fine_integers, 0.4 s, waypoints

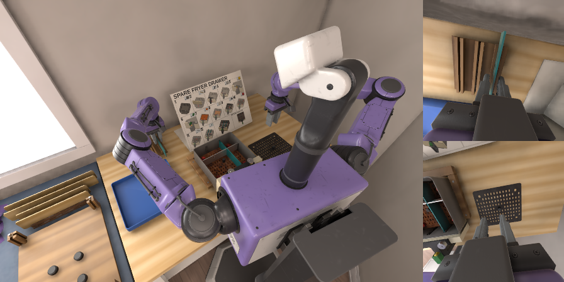R 420 -235 173, 0 0 -100, 18 -98 0, 28. L 643 276 46, 0 0 -100, 17 -99 0, 19. Base. Camera -137 299 796, 64 -26 -72, -39 -92 -1
41953,-23535,17285,-31284,-2818,-5,2830,64275,27572,4598,31300,2613,68,1934,0,0,0

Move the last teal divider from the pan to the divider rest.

41941,-23513,17293,-31271,-2829,-21,2830,64186,27566,5202,31291,2615,78,2800,-3,0,-3
